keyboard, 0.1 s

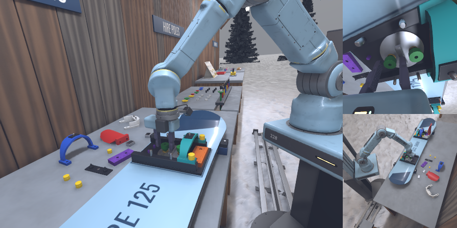R -21 246 470, 0 100 0, 86 0 -52, 39. Base. Camera 325, -2 30 95, 100 7 0

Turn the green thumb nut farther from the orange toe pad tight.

> d1 w4 q12
